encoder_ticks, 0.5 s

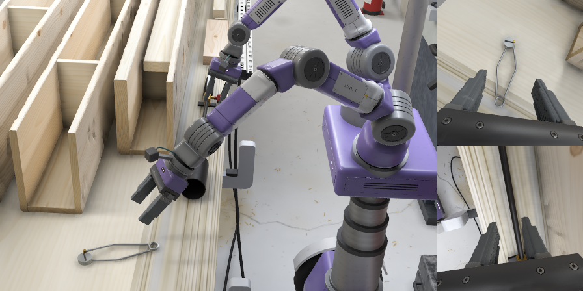R joints -24 30 -26 111 6 24 85, 503 -141 85, 31 17 -94, 95 -4 31, 36. L joints 0 48 -46 70 46 26 140, 649 478 122, 61 22 -76, 35 -94 1, 72. Torso joints 243. Camera 469 1730 1085, 1 -85 -53, -100 -3 3
1780,2388,1752,3312,2117,2318,3013,36,2046,2594,1521,2839,2573,2346,3645,72,243

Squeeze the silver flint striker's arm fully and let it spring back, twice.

1701,2287,1690,3368,2063,2367,3057,36,2046,2594,1521,2839,2573,2346,3645,72,243
